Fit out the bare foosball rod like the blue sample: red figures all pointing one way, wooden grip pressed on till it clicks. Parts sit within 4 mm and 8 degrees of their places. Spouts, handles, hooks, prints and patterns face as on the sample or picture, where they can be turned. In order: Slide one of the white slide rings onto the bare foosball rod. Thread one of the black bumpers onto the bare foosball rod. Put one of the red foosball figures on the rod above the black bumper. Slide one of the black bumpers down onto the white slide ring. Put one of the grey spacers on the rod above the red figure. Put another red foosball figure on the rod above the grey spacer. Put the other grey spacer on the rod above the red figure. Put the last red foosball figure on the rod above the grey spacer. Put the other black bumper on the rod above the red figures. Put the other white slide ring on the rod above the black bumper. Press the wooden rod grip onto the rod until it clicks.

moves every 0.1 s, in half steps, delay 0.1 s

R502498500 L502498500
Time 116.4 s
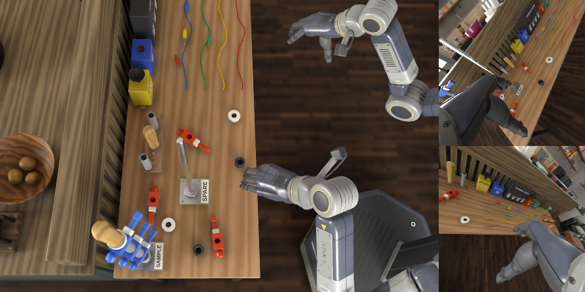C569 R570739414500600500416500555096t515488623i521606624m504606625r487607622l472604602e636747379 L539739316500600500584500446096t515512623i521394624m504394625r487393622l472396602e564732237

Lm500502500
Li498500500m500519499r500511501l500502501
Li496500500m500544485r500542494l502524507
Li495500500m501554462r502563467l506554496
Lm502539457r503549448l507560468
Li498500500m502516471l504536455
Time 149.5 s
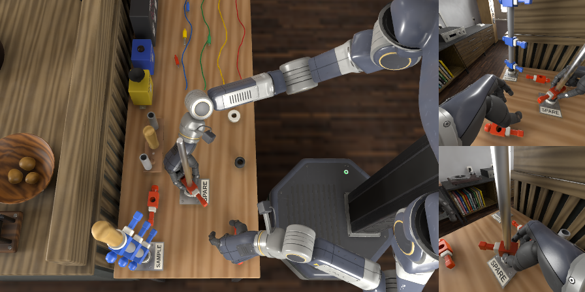C569 R486783330528581449413499450012t519527624i517562626m507546562r490543555l478542551e564752400 L511771295471582550586500550026t516482625i515424625m507457574r490459566l479461560e616761256

R506514495t500534486i499468484
Rt502536484i496464480
R504512498t504534485i503465482
R504506500t504527490i503473488
R504498500t503518495i502482494 Le495498488
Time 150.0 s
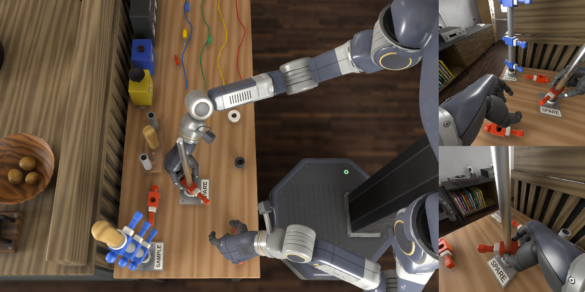C569 R486783330529581449413499450011t516528624i516562626m507546562r490543555l478542551e564752400 L511771295471582550586500550026t516482625i515424625m507457574r490459566l479461560e616761256

Rt501506499i501494499
Rt499500500i500501500 L502496502
Rt500499500i500502500 L497486516498500500500e481504508
Rt500498499i500503499 L491478531e462510519
Rt500496500i500503500 L484484546e462516542
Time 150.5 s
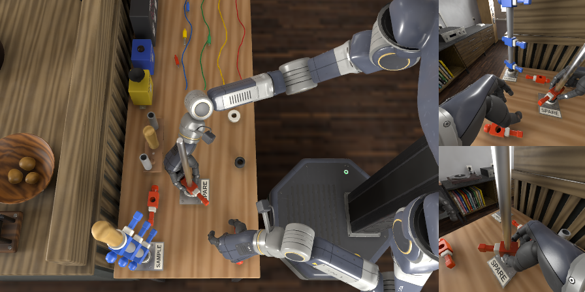C569 R486783330529581449413500450015t516525624i517565626m507546562r490543555l478542551e564753400 L510769298471582549587500550026t516482625i515424625m507457574r490459566l479461560e611762256

Rt499491500i499511500m500499505r500498504l501499504 L483498552498500498500e467518559
R500496504t499495500i499509500m500499506r500499503l501499503 L483506556e461510540
R495482512i499505499m499500506r500498506l501498505 L481512560498500498500e450502506
R486466525i499501500m499500506l500500503 L481516558e443494491
R475456536500502500500m500499505r500500502l500500503 L486520543498500500500
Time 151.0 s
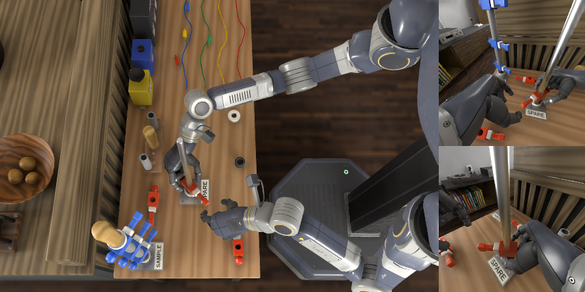C569 R485781331529581449413500450025t515519624i516574625m506545569r490541561l478540556e563751401 L504770312473584548586499550026t516482625i515424625m507457574r490459566l479461560e599764263

R466452543500504500500t500500501m500499504r500500502 L494524525
R446454551502506500500r500500502l500500502 L499520512
R427460555504510502500 L502514504
R416468554504512502500r500500502l501500501 L502520500
R414474552502514502500 L502530500
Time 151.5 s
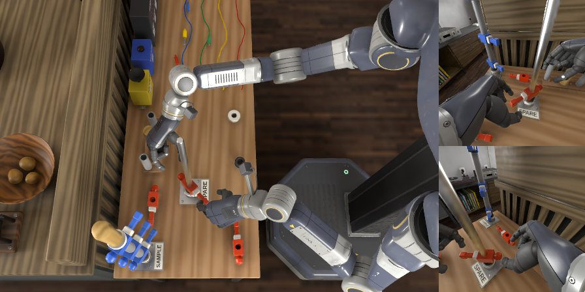C569 R470769345526582449410500456025t515519625i515575626m506543574r490541564l478540559e552740404 L502776317473584547586500550026t516482625i515424625m507457574r490459566l479461560e600765265

R424480543502514504500r500500502l501499501 L506532503
R437490534504512504500r500499501 L515526507e530506525
R459508518504508502500 L524514516e526504520
R480522502 L531504527
R495522494500504502500 L531498533
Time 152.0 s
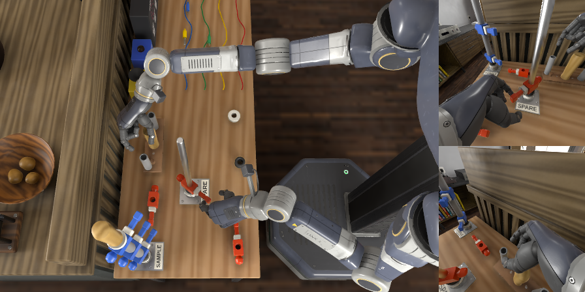C569 R452768354520584449407500464025t515519625i515575626m506543574r490540566l479539560e543729400 L505782320473584547586500550026t516482625i515424625m507457574r490459566l479461560e607766270

R502514496 L525498536
R504506498 L520500542
L514502545
L506500544e537500601
L498500542
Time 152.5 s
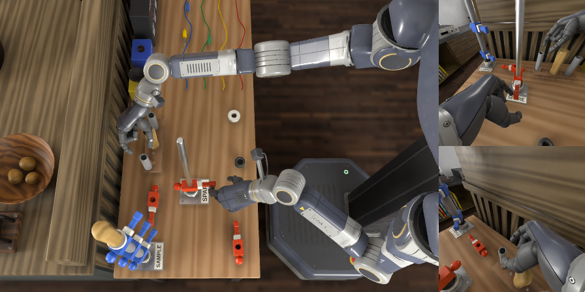C569 R452771353518584449406500466025t515519625i515575626m506543574r490540566l479539560e543731400 L510783332473584547587500550026t516482625i515424625m507457574r490459566l479461560e612767284

L490500543
L485498539
L481498534
L480498528
L489498515
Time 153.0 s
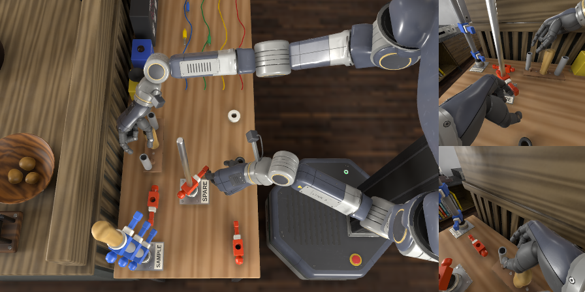C569 R452771353518584449406500466025t515519625i515575626m506543574r490540566l479539560e543731400 L506783343473584547587500550026t516482625i515424625m507457574r490459566l479461560e614762306

hold
hold
hold
hold
R504498498
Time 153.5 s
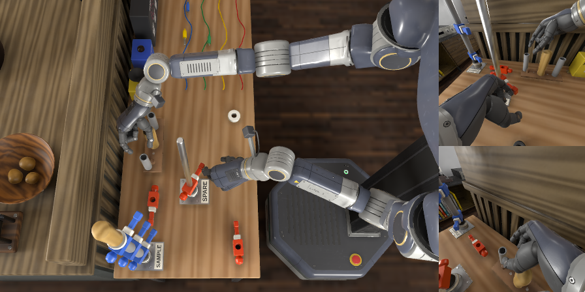C569 R452771353518584449406500466025t515519625i515575626m506543574r490540566l479539560e543731400 L505782344473584547587500550026t516482625i515424625m507457574r490459566l479461560e614762307

L502500498
hold
R502498498
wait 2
R505510493 L508480503
R507522489 L515464507
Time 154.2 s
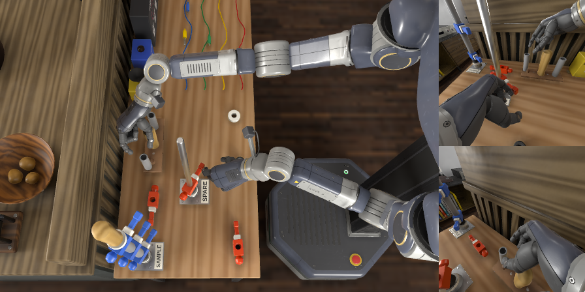C569 R452771353518584449406500466025t515519625i515575626m506543574r490540566l479539560e544731400 L505782344473584547586500550026t516482625i515424625m507457574r490459566l479461560e614762307

R505516491 L510472505e508488527
Le516480541
Le521472550
L502500500e521468554
Le519466555
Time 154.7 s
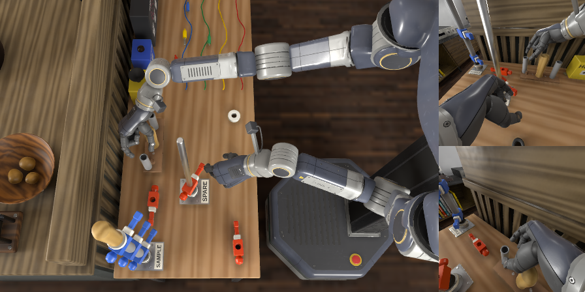C569 R452774351518584449406500466025t515519625i515575626m506543574r490540566l479539560e544732399 L507778345473584547587500550026t516482625i515424625m507457574r490459566l479461560e619756318

R504500498t500503500i500496500 L504498500t499501500i499499500e515464553
R505510493t500506500i500494500 L510482495500502500500e511474535
R507524487i500494500 L515462489500508500500i500499500
R507530483t500505500i500493500 L512464459500514500500t500501500
R507526485t500505500i500493500 L507480425500520500500
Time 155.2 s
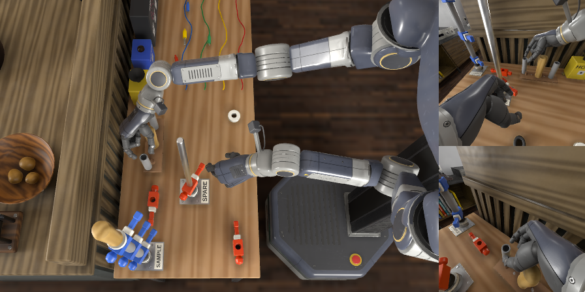C569 R453778350518584448406500466017t515524625i515569626m506543574r490540566l479539560e544733397 L509772343475584548589500546027t515483625i515423625m507457574r490459566l479461560e621752324

R505516490t500505500i500493500 L503492403500524500500
R504506496t500505500i501493500 L503498395500524500500
Rt499502499i500496499 L503500393500524500500e458542415
Rt500509498i501491497m500500499r500500499l500500499 L501502396502526500500e456534416
Rt501515495i502485494m500500497r500500497l500500497 L501502426502520500500e467520445
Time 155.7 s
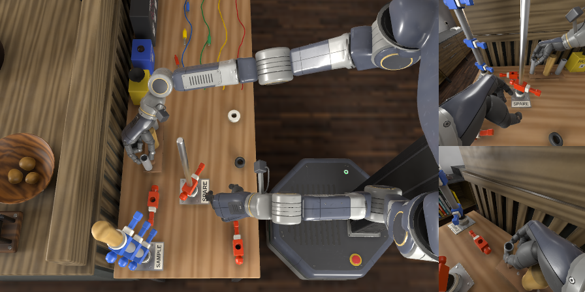C569 R454781348518584449406500466010t515528625i515562626m506544574r490540566l479539560e545733396 L510771316486584552597500526028t515483625i515423625m507457574r490459566l479461560e610763303

Rt502519494i503483494l501500497 L503500462500510500500
Rm500500497r500500497 L502500482500504502500
Rm500500497r500500497l501501497 L503500486500504502500
Rt501517495m500500497r500500497 L503500484500504500500
R502498498m500500497r500500497l500500498 L502500482500504498500
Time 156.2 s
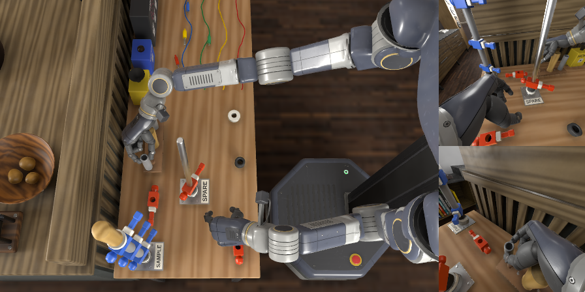C569 R454781348518584449406500466008t516529624i516562625m506544570r490540562l479539556e545734396 L510771306490584553598500517028t515483625i515423625m507457574r490459566l479461560e608765299

Rm500500497r500501497l500500498 L519520484502504496500e514510451
L522526482499504494500e535516374
Rm500500497l500501498 L500496478500504502500
R504484500m500500497r499501498 L487478471503504506500
R502464504e497492514 L490480473500508504500
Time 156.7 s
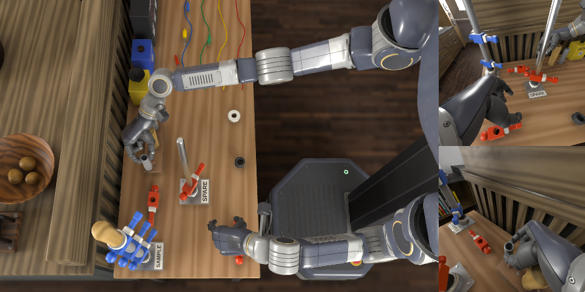C569 R454781348518584449406500466009t515529624i516562625m506544565r491541558l479540552e545732396 L511773300493584555599499514028t515483625i515423625m507457574r490459566l479461560e606764297

R502438502500500500500m500501498r500501499l500501499e496500522 L498494474498510500500
R508422495e492504523 L500496478
R509404493t502517495r500502499e490498523 L497494486501506494500e502514273
R515398493e490488521
R517392490e489476517
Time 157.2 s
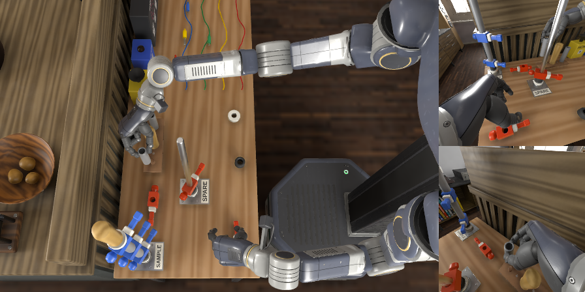C569 R455761347518584449406500466009t515529624i516562625m506545562r490543556l478541551e544731403 L511773295496584554600499509028t515483625i515423625m507457574r490459566l479461560e608765266

R523398492
R527396492 L504500504
R531394489
R531396487
R531398485
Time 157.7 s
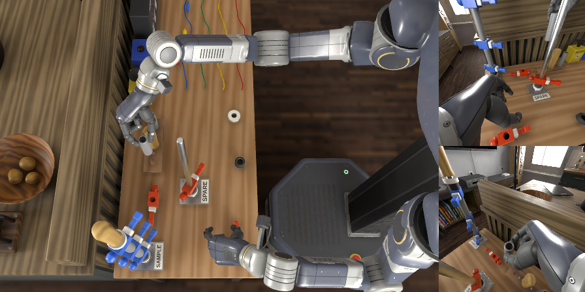C569 R462732345518584449406500466009t515529624i516562625m506545562r490543556l478542551e541724406 L510771295495584554600500508028t515483625i515423625m507457574r490459566l479461560e608765266

R531398485e480452504
R531396487
R531396487
R531398485
R531398485
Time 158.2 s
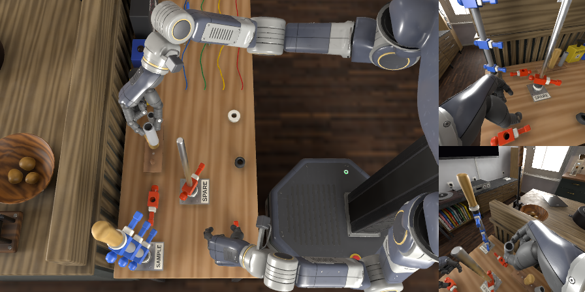C569 R470704341518584449406500466009t515529624i516562625m506545562r490543556l478542551e536710406 L510771295495584554600500508028t515483625i515423625m507457574r490459566l479461560e608765266

R531398485
R535398485e487430491
R537402483
R540420476
R544442470
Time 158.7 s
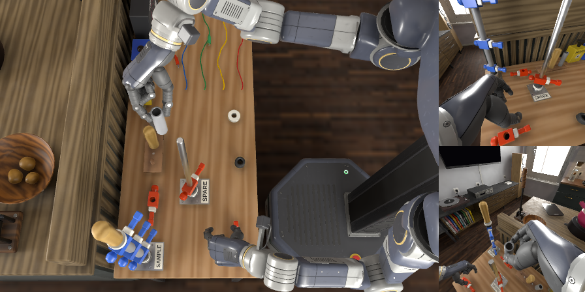C569 R478676336518584449406500466009t515529624i516562625m506545562r490543556l478542551e533693402 L510771295495584554600500508028t515483625i515423625m507457574r490459566l479461560e608765266

R540474470
R532502473
R522514482
R513512491
R506506497
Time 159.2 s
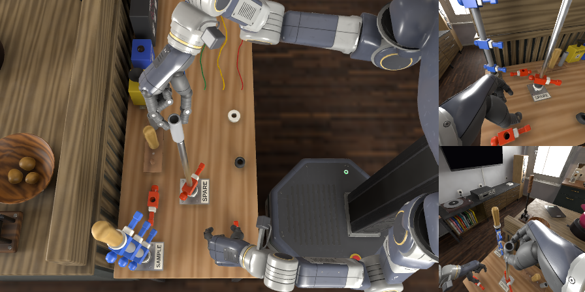C569 R487673329518584449406500466009t515529624i516562625m506545562r490543556l478542551e532693400 L510771295495584554600500508028t515483625i515423625m507457574r490459566l479461560e608765266

hold
hold
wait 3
R502498504t503517494 L502500502
hold
hold
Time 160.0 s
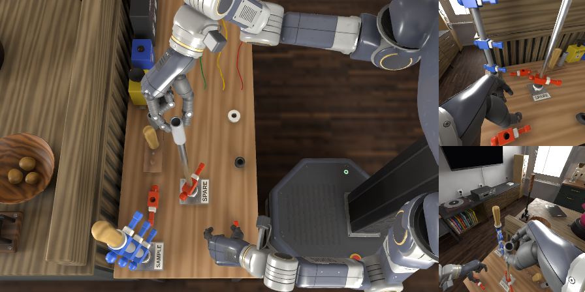C569 R487674329519584449406500466009t516529624i516562625m506545562r490543556l478542551e532694400 L510771295495584554600500508028t515483625i515423625m507457574r490459566l479461560e608765266

hold
R500504500
R496508502
R498512502
R500514502
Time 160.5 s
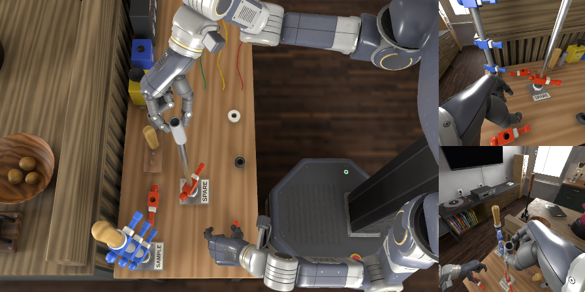C569 R486675329519584449406500466009t517529624i516562625m506545562r490543556l478542551e532695400 L510771295495584554600500508028t515483625i515423625m507457574r490459566l479461560e608765266

R502516502
R504514502
R504508500
hold
Rt500517495
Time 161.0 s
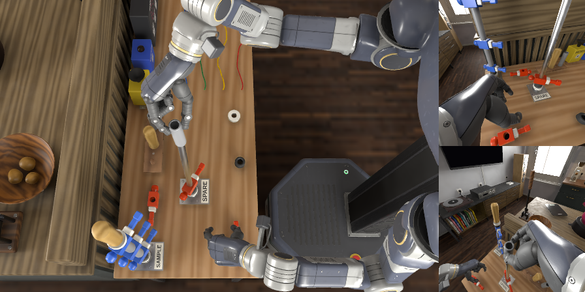C569 R486679329519584449406500466009t517529624i516562625m506545562r490543556l478542551e533698401 L510771295495584554600500508028t515483625i515423625m507457574r490459566l479461560e608765266

hold
R504502502
R502518502
R502540502e505530510
R502564502e512552517
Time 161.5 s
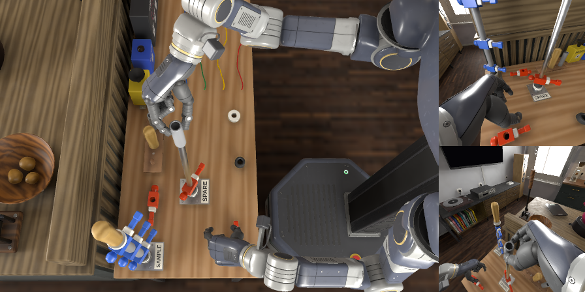C569 R486682329519584449406500466009t516529624i516562625m506545562r490543556l478542551e533702402 L510771295495584554600500508028t515483625i515423625m507457574r490459566l479461560e608765266

R502584500e516564517 L502498502
R502596502
R502602500
R500604500
R502600500
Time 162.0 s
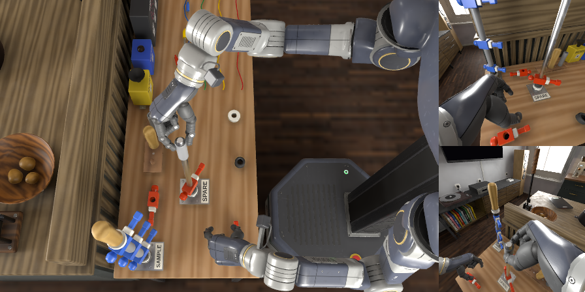C569 R486707329519584449406500466009t516528624i516561625m506545562r490543556l478542551e540722406 L510771295495584554600500508028t515483625i515423625m507457574r490459566l479461560e608765266

R502600500
R502602502e541560508
R502602502
R502600500
R502602500
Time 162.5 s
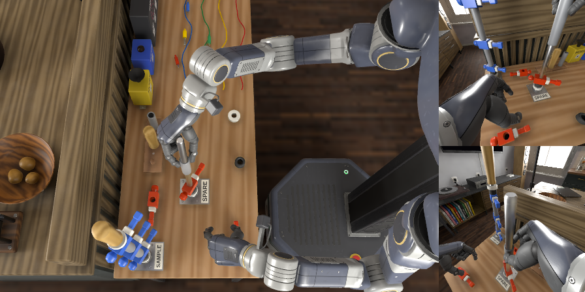C569 R486735329519584449406500466009t515528624i516561625m506545562r490543556l478542551e552739407 L510771295495584554600500508028t515483625i515423625m507457574r490459566l479461560e608765266

R504598500t503518495
R504584502
R502568502
R502546500e514512503
R502528500t501513496i501488496e506506503
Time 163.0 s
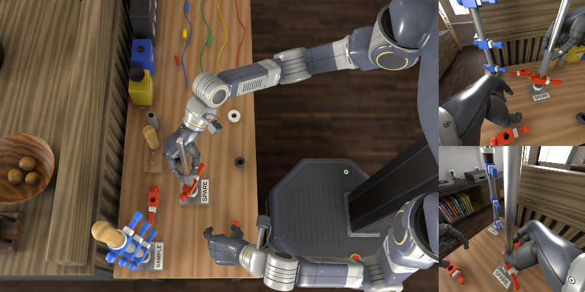C569 R487759329519584449406500466009t516529624i516561625m506545562r490543556l478542551e561749406 L510771295495584554600500508028t515483625i515423625m507457574r490459566l479461560e608765266

R502514502t500505499i500496499
R502504500t500499500i500501500
R502500500t500498500i500502500
R500500504t500500499i501500500
R496496518t500499500i500501500
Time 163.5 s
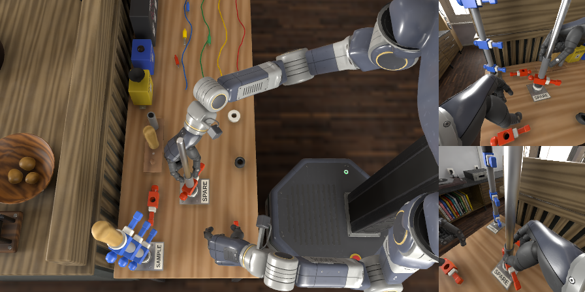C569 R487762330519584449406500466013t516527624i516563626m506545562r490543556l478542551e562749406 L510771295495584554600500508028t515483625i515423625m507457574r490459566l479461560e608765266

R489492533t500496500i500505500m500500501
R484490544t500488500i500514499m500500502r500499502l501498503
R478494546498504500500t499491500m500498507r500498506l500498505
R466508529496510498500i499507500m500499508r500499504l500499504
R456526506494514497500m500499507r500497504l500500502
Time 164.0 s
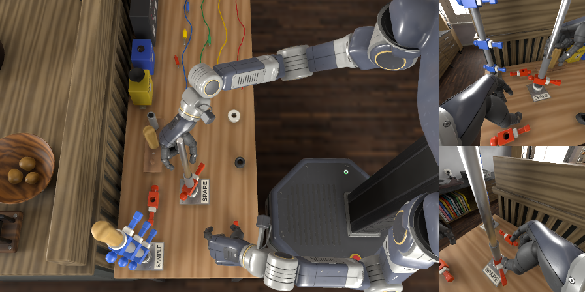C569 R480762339517583447405500469028t515517624i516577625m506543569r490541560l478540555e561748408 L510771296495584554600500508028t515483625i515423625m507457574r490459566l479461560e608765266

R448542481490516497500m500500505r500498504l500500502
R443554467490520499500
R442560461490522499500l500500502
R444558461490522499500r500501502
R457556468490518501500l501500502
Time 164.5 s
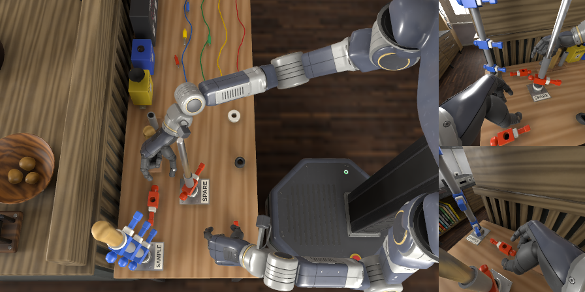C569 R464776331509577437401501486029t515516624i515577625m506543574r490540565l478540558e557747399 L510771295495584554600500508028t515483625i515423625m507457574r490459566l479461560e608765266

R471552472494514503500
R484542479496510500500
R495530486
R499518492
R502510496500502502500
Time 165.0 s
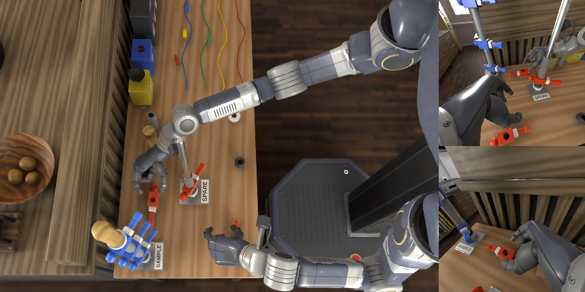C569 R459787326505575433400501493029t515516624i515577625m506543574r490540566l479540559e555746393 L510771295495584554600500508028t515483625i515423625m507457574r490459566l479461560e608765266

hold
R504500500
hold
hold
R502510498
R503520494t500504500i500496500
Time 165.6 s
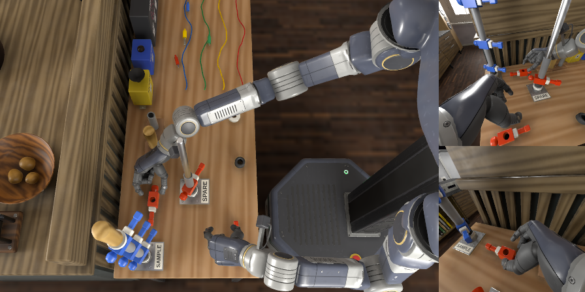C569 R459788325504575433400500494029t515516624i515577625m506543574r490540566l479540559e555747393 L510771295495584554600500508028t515483625i515423625m507457574r490459566l479461560e608765266

R503526490t500505500i500495500
R503528490i500495500
R501526490t500504500i500495500
R501520492t500503500i500495500
R504510496t500503500i500495500
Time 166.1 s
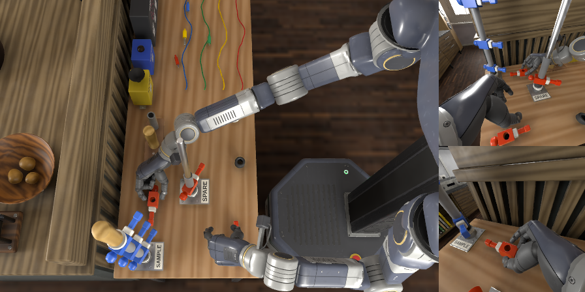C569 R460795323504575433400500494021t515521624i515571625m507543574r490540566l479540559e555747390 L510771295495584554600500508028t515483625i515423625m507457574r490459566l479461560e608765266

Rt500504500i500494500
Ri500494500
R502498502t500504500i501494500
Rt499500500i500498499
R502496500t500507499i501493498m500500499r500500499
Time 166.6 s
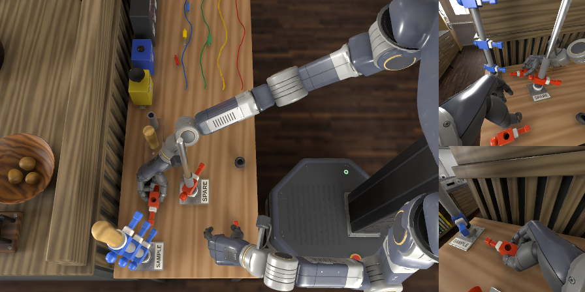C569 R460796322504575433400500494013t515525624i515564626m507543574r490540566l479540559e555747389 L510771295495584554600500508028t515483625i515423625m507457574r490459566l479461560e608765266

R502478500t501513497i502487496m500500497r500500497l500500497e495494510
R502452502t502518495i503483494
R501426508500496500500m500500497r500500497
R501408514500494500500t502518495i503483494m500500497r500500497l501501498
R502398520498494500500m500500497l501501498
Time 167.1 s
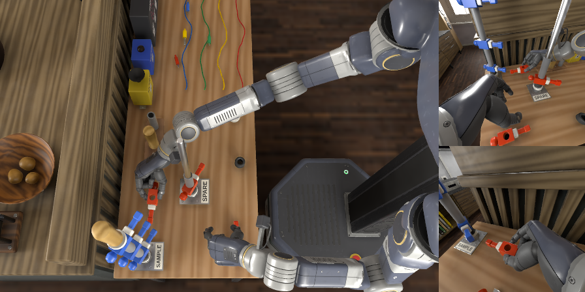C569 R459784323505575434400500492011t515527624i516562625m507544570r490540562l479540556e554745394 L510771295495584554600500508028t515483625i515423625m507457574r490459566l479461560e608765266

R502396526498494500500m500500497r500500497l500501498
R503398532500494500500e481474532
R503400534500492500500m500500497r500501497l500500498
R507400532500488500500
R512398525500484500500m500500497l500501498
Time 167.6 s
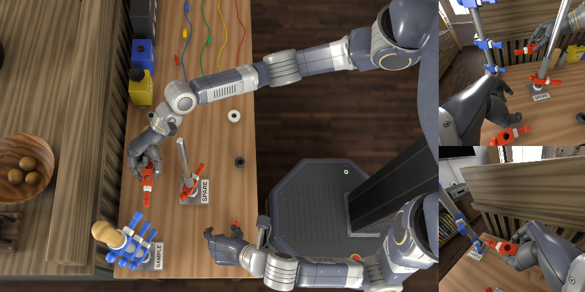C569 R460759330508574434401500487011t515527624i516562625m507544566r491540559l479541554e551740401 L510771295495584554600500508028t515483625i515423625m507457574r490459566l479461560e608765266

R519396514500480500500m500501498r499501499
R525398506500478498500
R526398498500476498500
R527400492500476500500t503518495m500501499r500501499l500500499e466440501
R527398492498476500500e468436501
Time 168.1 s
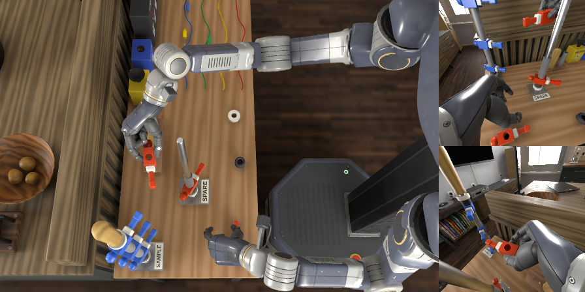C569 R466728333522575437406500467012t515527624i516562625m507545563r490542557l478542552e541725404 L510771295495584554600500508028t515483625i515423625m507457574r490459566l479461560e608765266

R526398494500478500500
R526398494500480500500
R528398494500482500500
R530400495500482500500
R534404495500480500500
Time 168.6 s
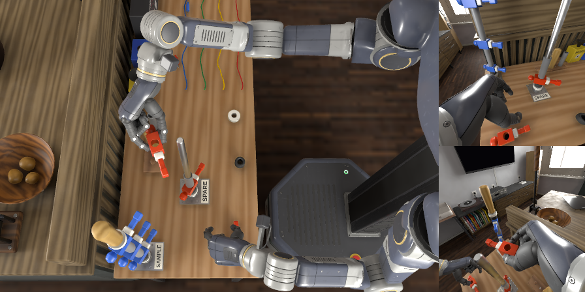C569 R473700332534575443414500449012t516527624i516562625m507545562r490542556l478542551e534707401 L510771295495584554600500508028t515483625i515423625m507457574r490459566l479461560e608765266

R540418494498482500500
R543438492498484500500
R541470492500488500500e498486500
R536498495500492500500e501506506
R524508498500494500500e505516506
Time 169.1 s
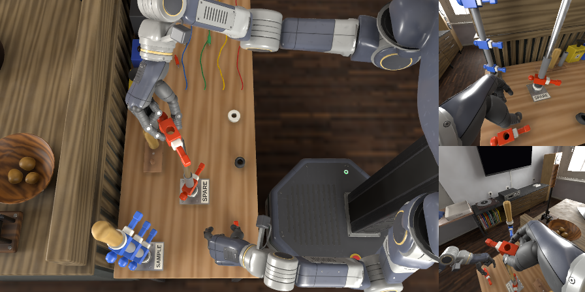C569 R484684330542575448422500437012t516527624i516562625m507545562r490542556l478542551e533700400 L510771295495584554600500508028t515483625i515423625m507457574r490459566l479461560e608765266

R512508499
R506504499500500498500
hold
hold
R502500502496500498500t502516496i501485496r500501500
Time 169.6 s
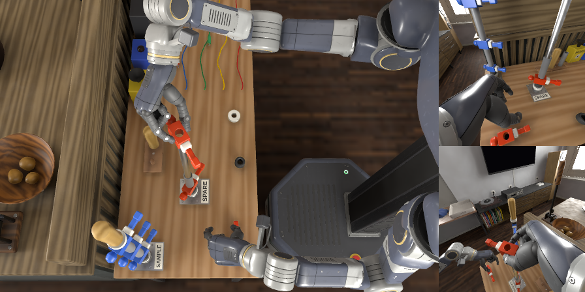C569 R486686329543574449423500436012t516527624i516562625m507545562r490542556l478542551e533702400 L510771295495584554600500508028t515483625i515423625m507457574r490459566l479461560e608765266

R500502502491500495500t502513497i501488497
R500506502491500493500t502511497i501490497
R502510500491500493500t501509498i501490497
R502512500t501508498i501491497
R502512502498500498500i501492498
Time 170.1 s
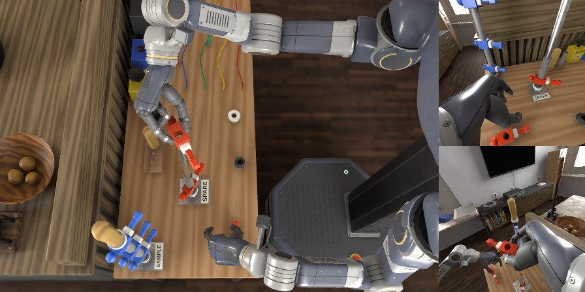C569 R486687329547569444423500436012t517527624i515563626m507545562r490543556l478542551e534705400 L510771295495584554600500508028t515483625i515423625m507457574r490459566l479461560e608765266

R502514502t500507498m500499501l501500501
R504518500i501493498m500499502r500499501
R504528500t500506499
R502542502l500499501
R502566502m500500501r500500501
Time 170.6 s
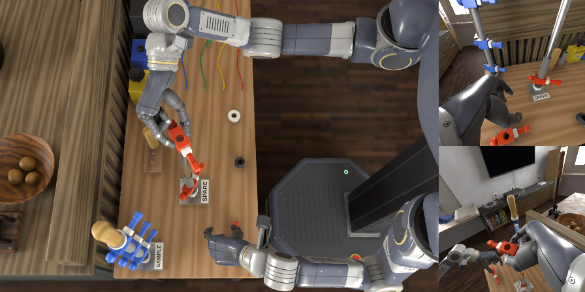C569 R486694329547568444423500436012t517526624i515563626m507544564r490542557l479542552e535712401 L510771295495584554600500508028t515483625i515423625m507457574r490459566l479461560e608765266

R502586500i501494499
R502596500m500500501e525560508
R504600500l501500501e527556510
R504602500m500500501
R502604500
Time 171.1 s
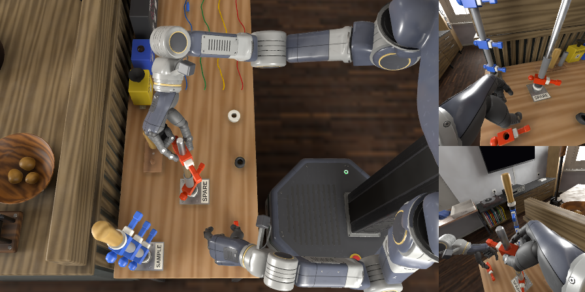C569 R486719329547568444423500436012t516526624i515563626m507544565r490542558l479541553e543728403 L510771296495584554600500508028t515483625i515423625m507457574r490459566l479461560e608765266

R502604500
R502600500
R502586500
R504568500
R504548500
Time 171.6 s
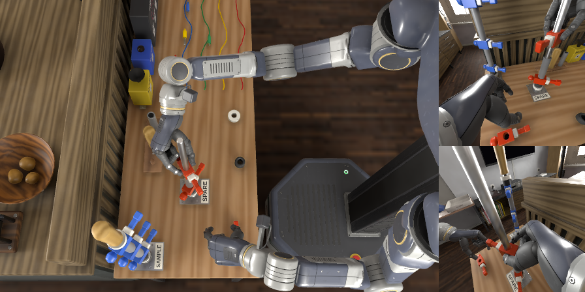C569 R486746329548568444424500436012t516526624i515563626m507544565r490542558l479541553e550739401 L510771295495584554600500508028t515483625i515423625m507457574r490459566l479461560e608765266

R502530500t500505499i500495499
R502514500t500501500i500498500
R502504500t500499500i500501500 L502496500t500498500
Rt500498500i500502500 L498480504t500499500i500501500
Rt500497500i500503500 L493462511500502500500
